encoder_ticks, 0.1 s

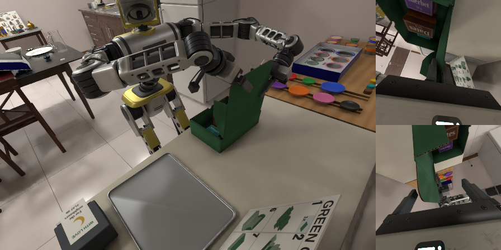R joints 100 24 -85 73 -51 68 -40, 511 25 300, -5 72 -70, -100 2 9, 110. L joints 86 47 -87 71 -44 76 -71, 525 171 191, -7 -76 -64, 100 -2 -9, 9. Torso joints 366. Base. Camera 864 -435 604, -62 45 -64, 65 75 -10
3182,2326,1082,2883,1464,2825,1591,110,3031,2582,1063,2851,1548,2914,1235,9,366,0,0,2048

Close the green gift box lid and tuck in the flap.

3226,2237,1085,2806,1464,2855,1628,110,3031,2585,1063,2855,1547,2909,1239,7,366,0,0,2048
